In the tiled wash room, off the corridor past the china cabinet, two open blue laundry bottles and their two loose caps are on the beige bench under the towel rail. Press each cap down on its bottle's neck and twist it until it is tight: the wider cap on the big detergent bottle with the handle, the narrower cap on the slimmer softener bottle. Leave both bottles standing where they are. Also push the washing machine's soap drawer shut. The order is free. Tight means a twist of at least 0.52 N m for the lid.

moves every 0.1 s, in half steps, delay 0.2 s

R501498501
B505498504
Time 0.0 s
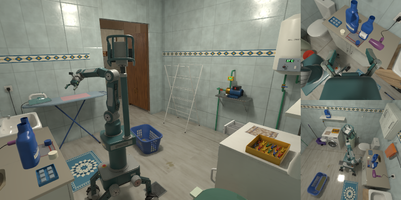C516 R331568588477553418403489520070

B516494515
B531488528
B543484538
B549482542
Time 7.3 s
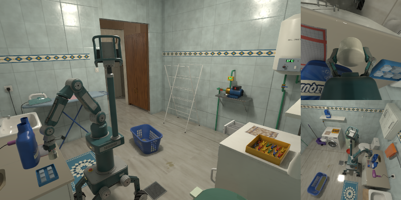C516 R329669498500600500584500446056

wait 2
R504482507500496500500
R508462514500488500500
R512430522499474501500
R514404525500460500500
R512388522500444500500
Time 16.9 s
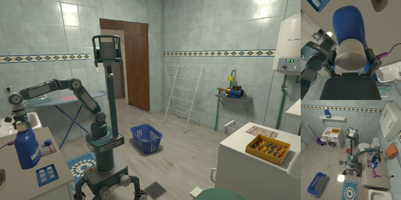C516 R299609487501600500401501488070

R499420525500484500500
R499452561500460500500
R496502596500438500500
R495530613500426500500
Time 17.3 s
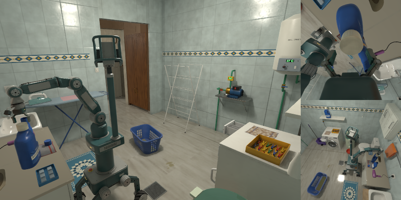C516 R299596490500600500402500479070

R495536616500422500500
R495540613501422499500
R495544610501422499500
R497556603500422500500
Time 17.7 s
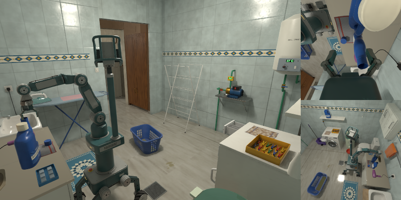C516 R298602514500600499428499431070

R499568593500420500500
R498584578500420500500
R497594562500424500500
R500604544501430501500
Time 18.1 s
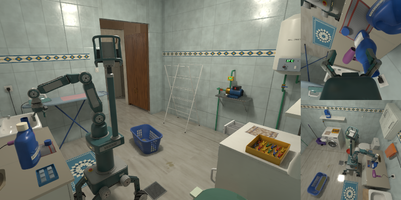C516 R297616534500600499478499403070

R500606530501438501500
R501600516500448500500
R501586507500458500500
R501560501500472500500
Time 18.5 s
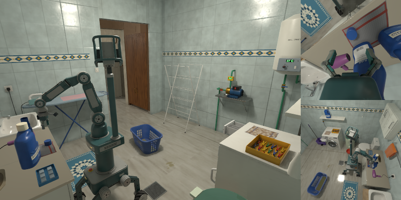C516 R296639543500600500527500404070

R501534501500484500500
R501514501
hold
hold
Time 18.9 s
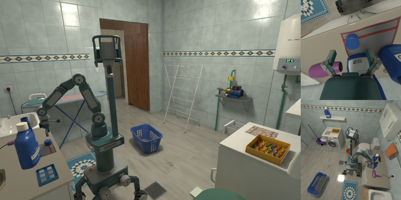C516 R296651543501600500544500410070

hold
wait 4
R496508496
R491522490
R486540488
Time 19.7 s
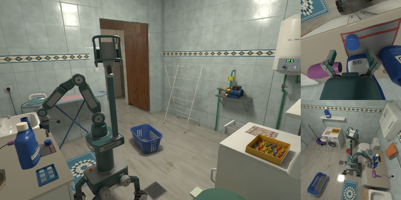C516 R296652542500600500544500410070

R488550490499498501500
R492550494
R499542499
R501528501
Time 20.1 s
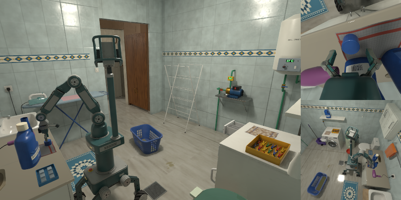C516 R293662540500600500544500410070

R501516501
hold
R501500501
R501498501500500500460
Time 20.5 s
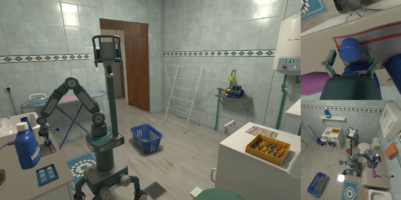C516 R293667540500600500544500410070

R501498501500500500460
R500496503500500500460
R500496503500500500460
R501498501500500500490
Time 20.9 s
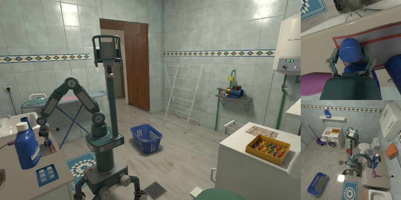C516 R293667540500600500544500410050

R501498501500500500490
R501496501500500500490
hold
hold
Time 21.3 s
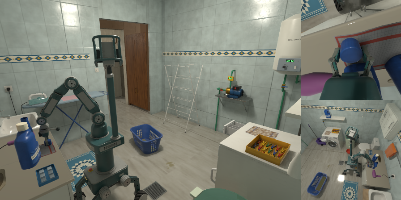C516 R293667540500600500544500410050

R501498501
hold
R503496503
R507482505500496500500
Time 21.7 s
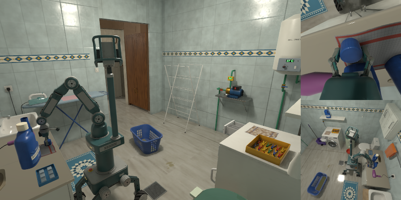C516 R293667540500600500544500410050

R512464508500488500500
R519434512500472500500
R523410514500456500500
R521392514500438500500
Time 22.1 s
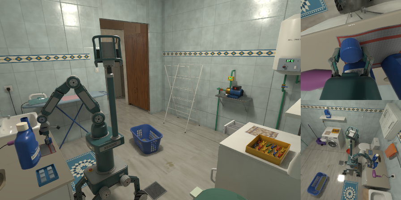C516 R296660541500600500554500416050

R517388509500424500500
R511384506500416500500
R508384506501412499500
R508382506501410499500
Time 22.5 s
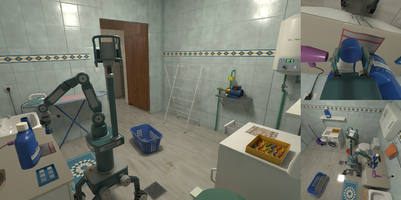C516 R299637543499600499589500454050

R508382506501410499500
R508382506500410500500
R506386503500410497500
R493398490500406497500
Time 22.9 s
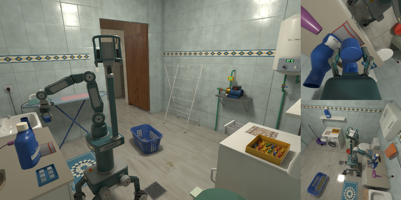C516 R301612544499600500598501518050

R479416474501404499500
R455446451500404500500
R439472434500406500500
R435492429499416499500
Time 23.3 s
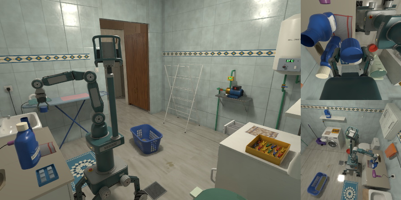C516 R297594538500600500563500577050

R442500437499430499500
R457502453500450500500
R474500472499470501500
R488498490499486501500
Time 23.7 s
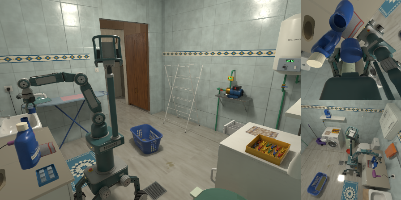C516 R285594525501600501516499599050

R496498498
hold
hold
R484500504503500500500
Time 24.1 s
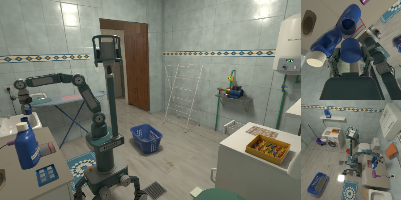C516 R283594523500600500510500599050

R467506503508500500500
R460512501510500499500
R463512501508500500500
R473514503506500500500
R487516504
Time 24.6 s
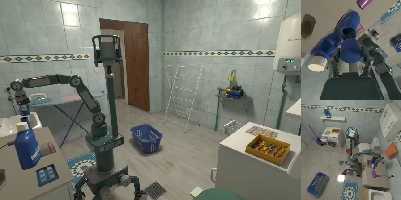C516 R277596523500600505510495599050

R497516503
R500516503
R501518501
R501520501
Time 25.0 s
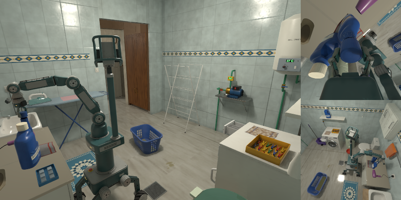C516 R274600523500600507510493599050

R501524501
R501528501
R501526501499500501500
R501520501
